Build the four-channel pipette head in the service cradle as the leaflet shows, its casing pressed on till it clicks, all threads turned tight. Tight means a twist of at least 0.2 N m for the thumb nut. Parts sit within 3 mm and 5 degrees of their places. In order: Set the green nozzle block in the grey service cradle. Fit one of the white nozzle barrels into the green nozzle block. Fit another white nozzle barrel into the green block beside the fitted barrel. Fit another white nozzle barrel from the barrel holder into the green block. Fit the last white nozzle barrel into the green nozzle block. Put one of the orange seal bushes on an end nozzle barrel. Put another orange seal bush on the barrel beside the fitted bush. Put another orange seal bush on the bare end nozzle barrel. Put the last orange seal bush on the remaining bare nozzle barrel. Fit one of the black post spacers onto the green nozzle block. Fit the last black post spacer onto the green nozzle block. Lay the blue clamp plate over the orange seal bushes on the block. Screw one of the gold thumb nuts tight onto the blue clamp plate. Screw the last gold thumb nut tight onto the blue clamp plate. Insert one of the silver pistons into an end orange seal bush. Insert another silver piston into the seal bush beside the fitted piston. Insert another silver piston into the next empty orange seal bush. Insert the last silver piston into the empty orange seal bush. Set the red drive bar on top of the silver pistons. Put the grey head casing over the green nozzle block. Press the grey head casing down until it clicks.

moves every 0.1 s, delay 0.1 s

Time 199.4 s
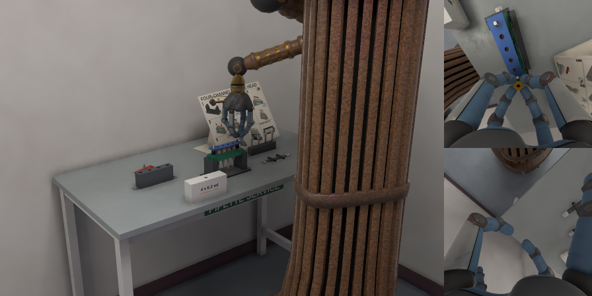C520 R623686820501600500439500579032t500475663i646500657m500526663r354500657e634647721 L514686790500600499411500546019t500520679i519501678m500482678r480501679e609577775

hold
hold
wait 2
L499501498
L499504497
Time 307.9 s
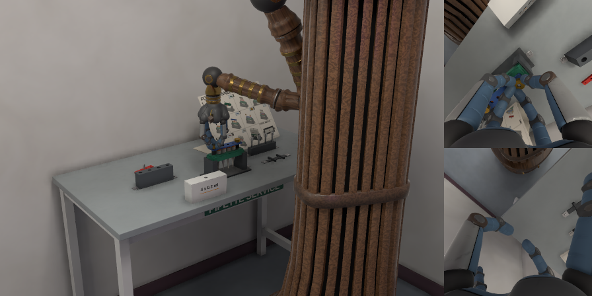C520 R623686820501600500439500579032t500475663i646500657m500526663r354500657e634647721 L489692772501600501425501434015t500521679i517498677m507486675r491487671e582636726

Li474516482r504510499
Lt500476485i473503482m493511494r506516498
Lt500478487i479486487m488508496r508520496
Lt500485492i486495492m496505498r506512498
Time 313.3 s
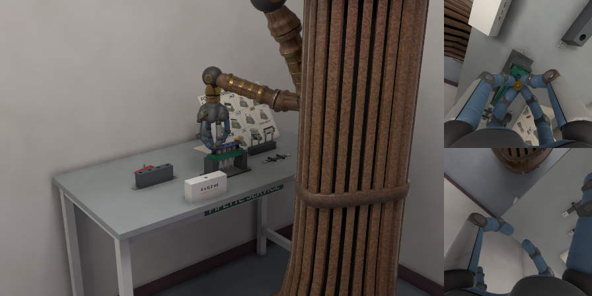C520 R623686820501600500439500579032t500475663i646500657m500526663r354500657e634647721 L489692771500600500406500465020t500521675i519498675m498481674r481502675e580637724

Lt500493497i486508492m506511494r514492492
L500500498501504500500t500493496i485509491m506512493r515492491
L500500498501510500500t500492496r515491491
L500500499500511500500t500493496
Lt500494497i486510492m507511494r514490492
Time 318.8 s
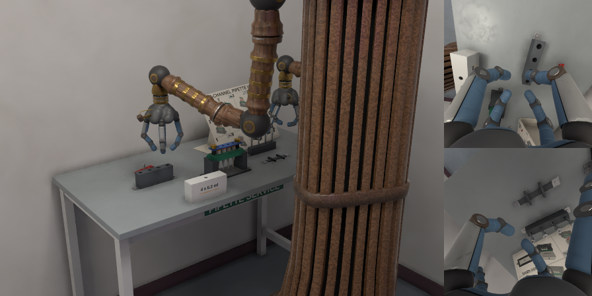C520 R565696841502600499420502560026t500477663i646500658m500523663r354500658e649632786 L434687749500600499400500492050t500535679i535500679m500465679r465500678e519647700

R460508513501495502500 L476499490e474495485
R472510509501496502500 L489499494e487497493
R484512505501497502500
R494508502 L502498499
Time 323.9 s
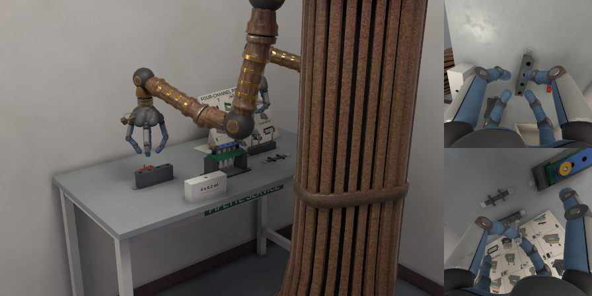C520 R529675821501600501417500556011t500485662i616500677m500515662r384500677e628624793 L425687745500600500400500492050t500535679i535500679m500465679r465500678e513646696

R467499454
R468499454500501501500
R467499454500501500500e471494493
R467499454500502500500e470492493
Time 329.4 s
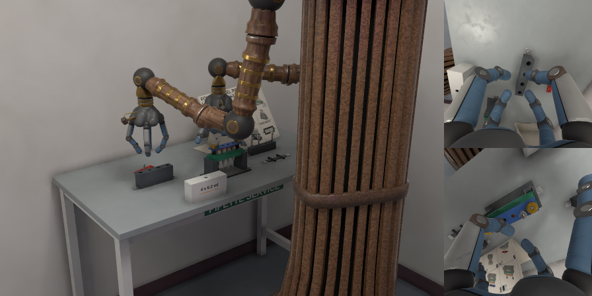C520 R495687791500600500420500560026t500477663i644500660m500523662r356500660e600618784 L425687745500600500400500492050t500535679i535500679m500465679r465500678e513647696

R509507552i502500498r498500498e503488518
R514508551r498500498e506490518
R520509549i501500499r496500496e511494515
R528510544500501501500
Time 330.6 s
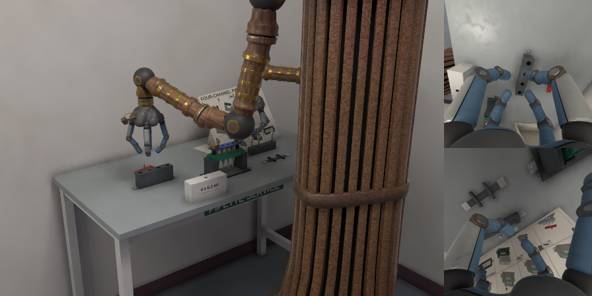C520 R532702834499600500421500561026t500477663i646500658m500523662r357500660e628625792 L426687745500600500400500492050t500535679i535500679m500465679r465500678e513646696

hold
R501499499
hold
hold
R502508500
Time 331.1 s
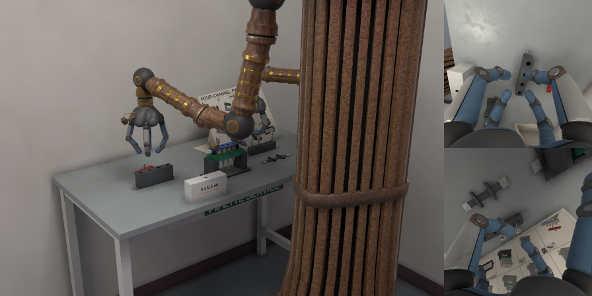C520 R532703834500600500421500561026t500477663i646500658m500523662r357500660e628625792 L425687745500600500400500492050t500535679i535500679m500465679r465500678e513646696

R501517500
R501520499501500500500
R501517499
R501510499
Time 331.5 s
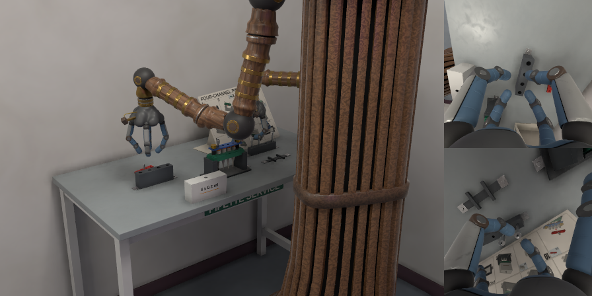C520 R532710834500600500421500561026t500477663i646500658m500523662r357500660e626625790 L425687745500600500400500492050t500535679i535500679m500465679r465500678e513646696

hold
hold
Rt500503500m500498500r497500497
Rt500505500m500496500
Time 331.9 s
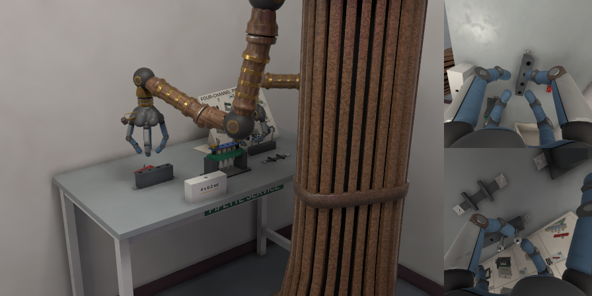C520 R532711834500600501421500561025t500478663i646500658m500522662r357500660e626626790 L425687745500600500400500492050t500535679i535500679m500465679r465500678e513646696

L501499499
Rt500505500m500496500
Rt500505500m500496500
Rt500505500m500496500
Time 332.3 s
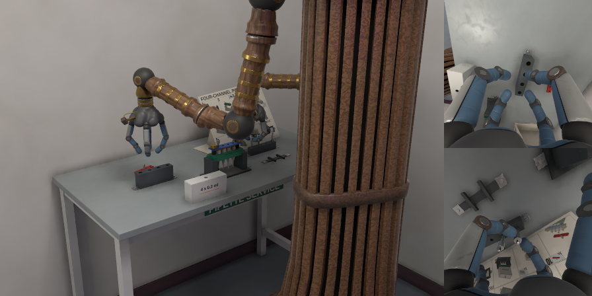C520 R532711834500600501421500561014t500484663i646500658m500518663r358500661e626626790 L425687745500600500400500492050t500535679i535500679m500465679r465500678e513646696

Rt500500499m500499500
Rt500502497i498500502m500495496r498500498
Rt500505495i492500506m500491493r501500501
Rt500507495m500489492r505500504
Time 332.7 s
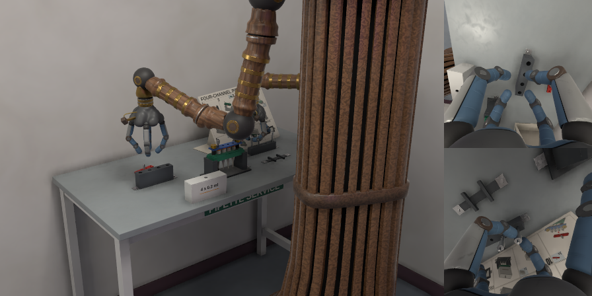C520 R532711834500600501421500561012t500485662i643500660m500516662r359500662e626626790 L425687745500600500400500492050t500535679i535500679m500465679r465500678e513646696

Ri492500506r507500506
Ri492500506r508500506
R502497499t500507496i492500505r507500505
R502486499i492500505
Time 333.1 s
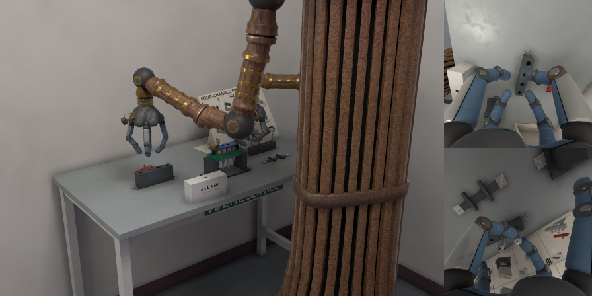C520 R532711834500600501421500561011t500486662i633500668m500516661r369500670e626626790 L425687745500600500400500492050t500535679i535500679m500465679r465500678e513646696

R501473499i492500505r501500501
R500459498i492500505
R499450495i492500505r499500499e501492511
R494450486500501499500i491500504
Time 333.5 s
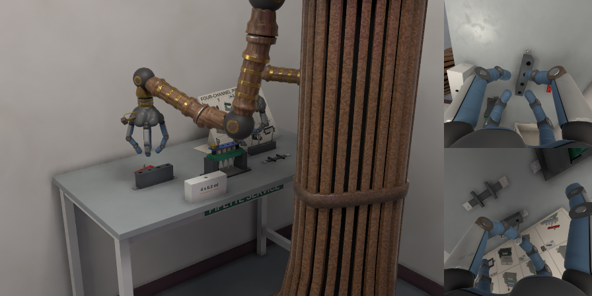C520 R532695833499600501421499561011t500486662i623500673m500516662r371500671e629625792 L425687745500600500400500492050t500535679i535500679m500465679r465500678e513646696

R487457476500502499500i493500504r501500500
R480469463499503499500i495500502r503500502
R475479456499504500500r505500503
R473487452500504500500
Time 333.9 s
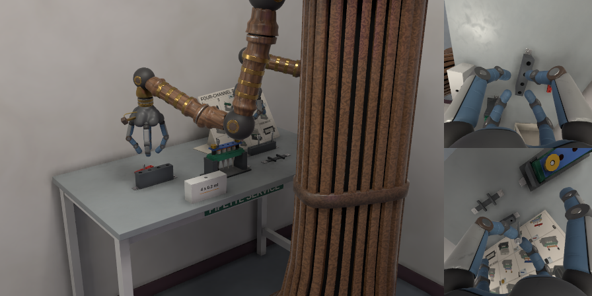C520 R523681819500600501424499565011t500486662i616500677m500516662r374500673e623624791 L425687745500600500400500492050t500535679i535500679m500465679r465500678e513646696

R474489452500504500500
R474489452500504500500e476496492
R474488453499504500500e475494493
R474488453499504500500e473494490
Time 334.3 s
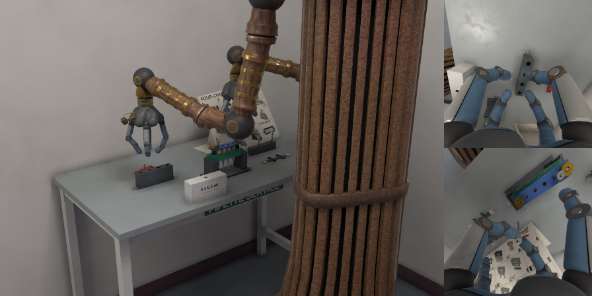C520 R511676799501600501428500569011t500486662i615500677m500516662r376500674e613623787 L425687745500600500400500492050t500535679i535500679m500465679r465500678e513646696

R474489453500504501500e473494488
R477493459500503501500
R482498467500503501500
R490507479
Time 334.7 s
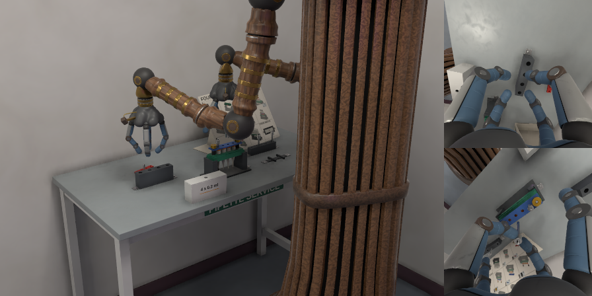C520 R500674781500600501432499573010t500486662i615500677m500516662r376500674e603621781 L425687745500600500400500492050t500535679i535500679m500465679r465500678e513646696

R496515489
R500512496499500500500
hold
hold
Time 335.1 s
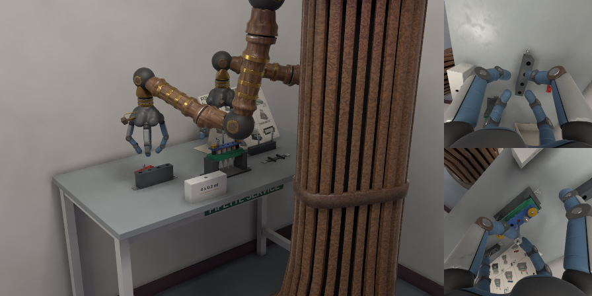C520 R499678779501600500432500574010t500486662i615500677m500516662r376500674e602622780 L425687746500600500400500492050t500535679i535500679m500465679r465500678e513646696

R501498499500500501500
R501499499
hold
hold
hold
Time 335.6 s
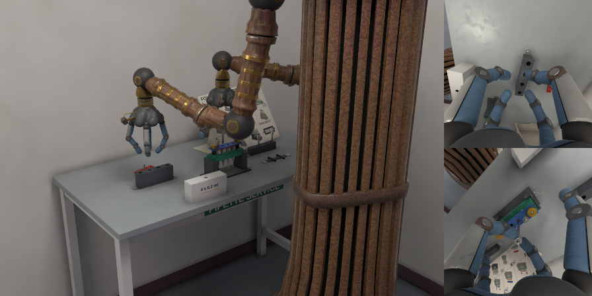C520 R499678779500600500432500574010t500486662i615500677m500516662r376500674e602622779 L425687745500600500400500492050t500535679i535500679m500465679r465500678e513646696

R501500499
R501501498
R501503497
R501504498
R501504499
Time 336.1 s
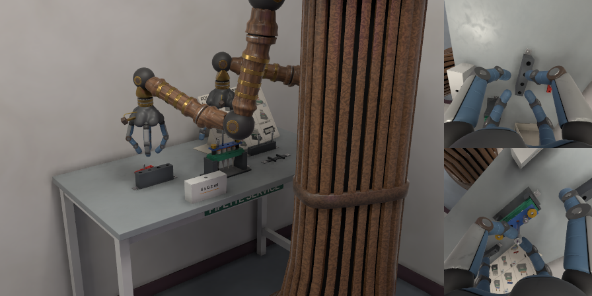C520 R498680778500600500432500574010t500486662i615500677m500516662r376500674e602622779 L425687745500600500400500492050t500535679i535500679m500465679r465500678e513646696

R501504499
R502505499
R502505499
R501505500
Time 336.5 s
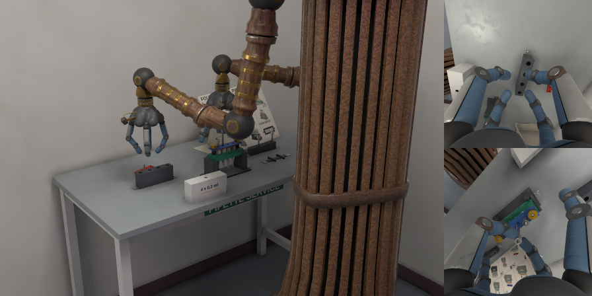C520 R499682778500600500432500574010t500486662i615500677m500516662r376500674e603623778 L425687745500600500400500492050t500535679i535500679m500465679r465500678e513646696

R501504499
hold
hold
hold
R502509500
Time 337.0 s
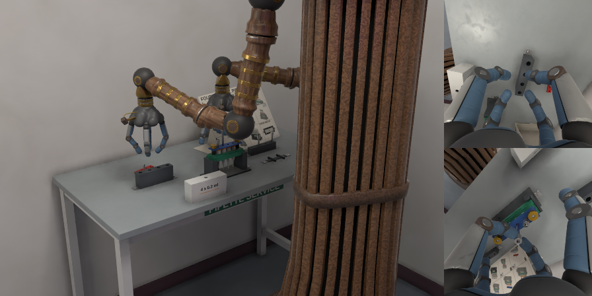C520 R498684778500600500432500574010t500486662i615500677m500516662r376500674e603623778 L425687745500600500400500492050t500535679i535500679m500465679r465500678e513646696

R501519500
R501522499
R501518499
R502510499
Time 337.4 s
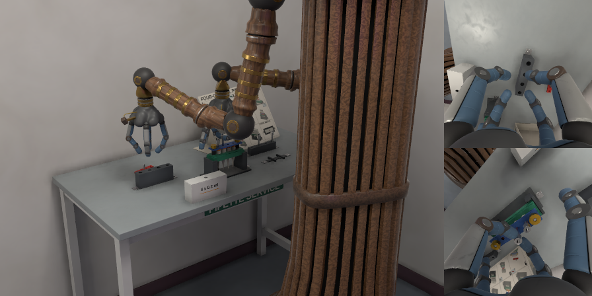C520 R498691778500600500432500574010t500486662i615500677m500516662r376500674e603624776 L425687745500600500400500492050t500535679i535500679m500465679r465500678e513646696

hold
hold
hold
Rt500505496m500493495r501500500
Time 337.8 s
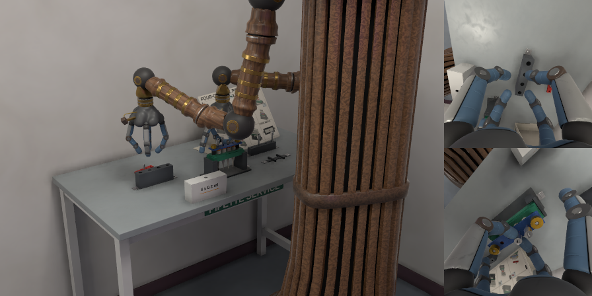C520 R499693778500600500432500574011t500486662i615500677m500516662r377500674e603624776 L425687745500600500400500492050t500535679i535500679m500465679r465500678e513646696

Rt500502499m500497499
Rt500499500m500501500r499500500
hold
Rt500498499m500502499
R501497499t500498499m500502499
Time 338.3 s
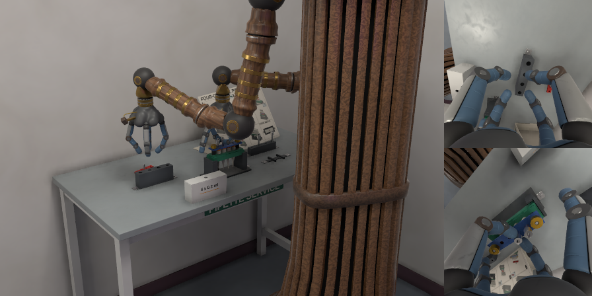C520 R498693778500600500432500574014t500485663i615500677m500518662r375500674e603624776 L425687745500600500400500492050t500535679i535500679m500465679r465500678e513646696

R501487500t500493500i506500497m500505500r496500497
R503476501i518500491r490500493e498494508
R507472508500502500500i520500489m500503501e502495511
R513477516500504500500i516500490r485500489
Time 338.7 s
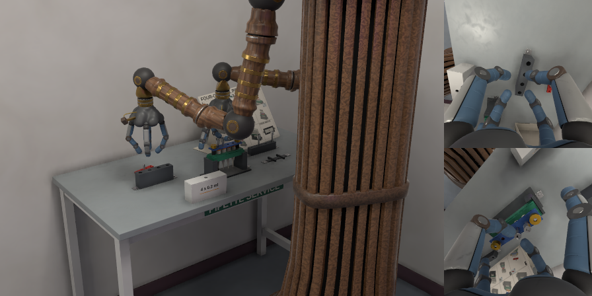C520 R499686779500600501433499574025t500478662i627500672m500522662r370500670e604623779 L425687745500600500400500492050t500535679i535500679m500465679r465500678e513646696

R520491527500506500500i513500490r489500491
R526504536500507499500i510500492r490500492
R529511541500508499500i508500494
R530513543500509500500
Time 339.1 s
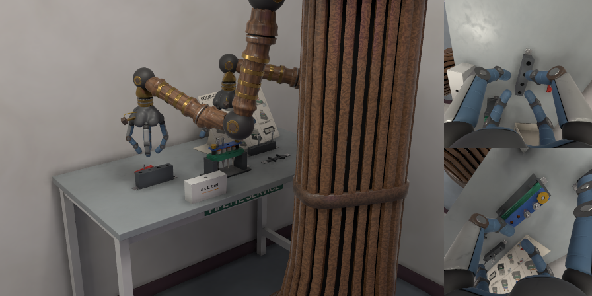C520 R508684792500600501440500580026t500477662i643500660m500523662r359500662e613626781 L425687745500600500400500492050t500535679i535500679m500465679r465500678e513646696

R530514543500509500500r497500497
R530513544500509500500
R530513543500509500500i502500498r498500498e518501509
R531513543501509500500
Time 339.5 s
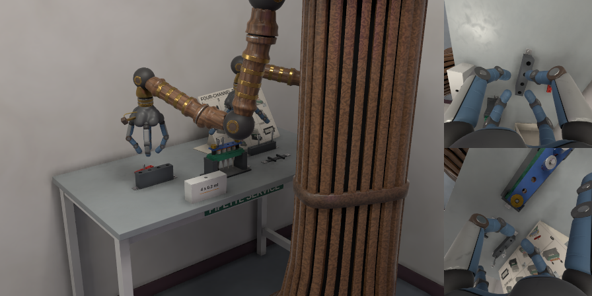C520 R521690811500600500451500587026t500477662i644500659m500523662r357500660e622629783 L425687745500600500400500492050t500535679i535500679m500465679r465500678e513646696

R531512544501508500500r496500496
R530513543500508500500
R528512541500509499500
R525511536501508500500r497500497
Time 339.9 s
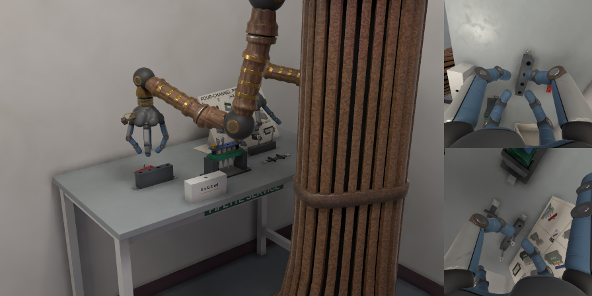C520 R534696830500600499463501593026t500477662i644500659m500523662r357500660e629629786 L425687745500600500400500492050t500535679i535500679m500465679r465500678e513646696

R519513526501505500500r497500497
R512514515501503500500
R505508506
R502502500r497500497
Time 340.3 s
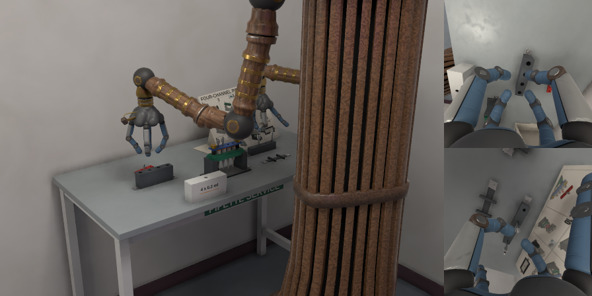C520 R541702840500600500470500595026t500477662i644500659m500523662r358500661e630629787 L425687745500600500400500492050t500535679i535500679m500465679r465500678e513646696

hold
hold
Rr497500497
hold
Rr497500497
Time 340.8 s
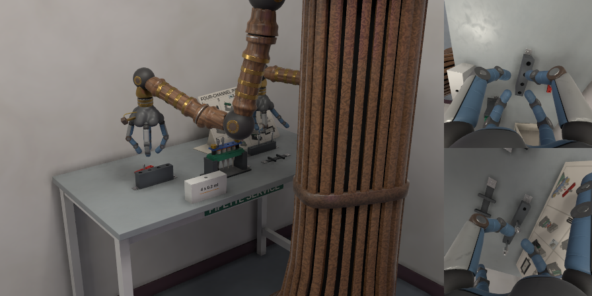C520 R540702840500600500470500595026t500477662i644500659m500523662r361500663e631629787 L425687745500600500400500492050t500535679i535500679m500465679r465500678e513646696

Rr497500497
R501500499r494500494
R501508499
R501517499
R501520499
R501518500500500500500
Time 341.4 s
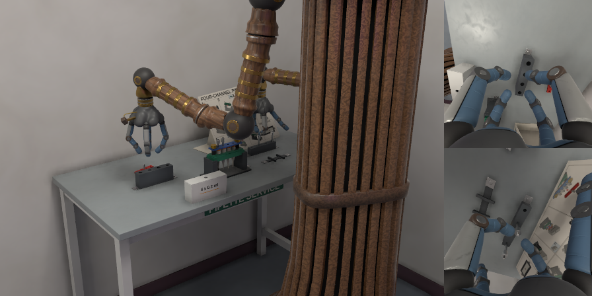C520 R540707840500600500470500595026t500477662i644500659m500523662r360500663e630629786 L425687745500600500400500492050t500535679i535500679m500465679r465500678e513646696

R501510499
R501502499500500500500
hold
hold
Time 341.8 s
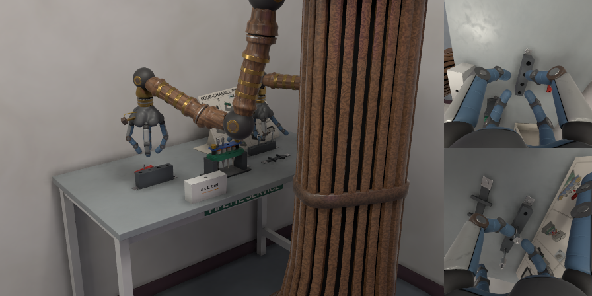C520 R540711840500600500470500595026t500477662i644500659m500523662r360500663e629629786 L425687745500600500400500492050t500535679i535500679m500465679r465500678e513646696

Rt500504500i502500498m500496500
hold
Rt500504500m500495500
Rt500504500m500495500
Rt500504500m500495500
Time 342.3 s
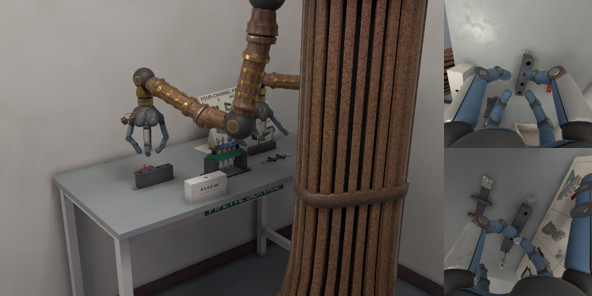C520 R540711840500600500470500595017t500482662i643500660m500518663r360500663e629629786 L425687745500600500400500492050t500535679i535500679m500465679r465500678e513646696

Rt500504500m500495500
Rt500501499m500498498
Rt500503497i500500499m500494495r497500497
Rt500506495i496500503m500490492r501500501
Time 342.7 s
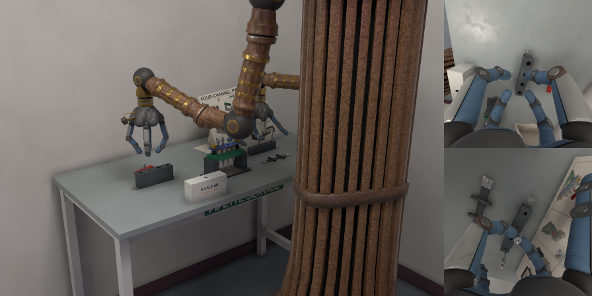C520 R540711840500600500470500595013t500484663i643500660m500516663r360500663e629629786 L425687745500600500400500492050t500535679i535500679m500465679r465500678e513646696

Rt500507495i493500506m500489492r505500504
Ri494500505r506500504
Ri495500503r506500504
R501492499i495500503r506500504
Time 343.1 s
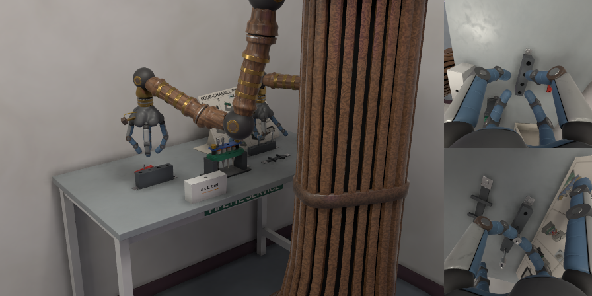C520 R540711840500600500470500595011t500485662i634500668m500515662r367500668e629629786 L425687745500600500400500492050t500535679i535500679m500465679r465500678e513646696

R501480499r508500505
R501467499e504496508
R501457499i504500497r506500503
R497456493500499500500i505500497r505500502
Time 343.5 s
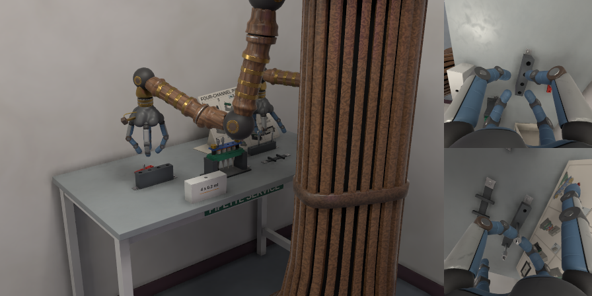C520 R540701840500600500470500595011t500485662i624500674m500515662r374500673e631628788 L425687745500600500400500492050t500535679i535500679m500465679r465500678e513646696

R491464483500498500500r505500502
R483472472499496499500r506500503
R477478462499495499500r506500503
R474480457500495500500
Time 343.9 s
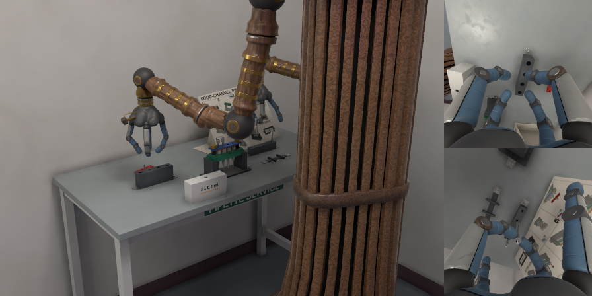C520 R535687832500600500466500594011t500485662i629500671m500515662r381500676e628628787 L425687745500600500400500492050t500535679i535500679m500465679r465500678e513646696

R475482455500495500500
R475481455500494500500
R474481455499494500500e480493499
R474481455499494500500e478492500
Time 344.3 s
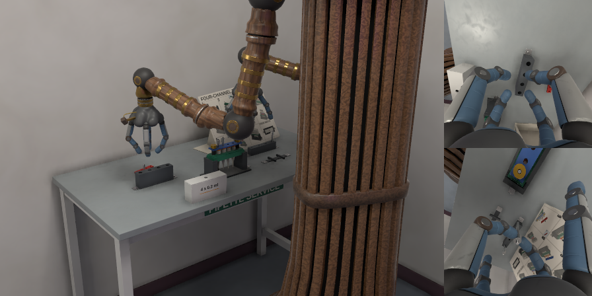C520 R523679812500600500458500591011t500485662i629500671m500515662r384500677e620627784 L425687745500600500400500492050t500535679i535500679m500465679r465500678e513646696

R474481456500494500500e477492498
R474482456500494500500e475492496
R475482457499495501500e475491496
R479490462499496501500
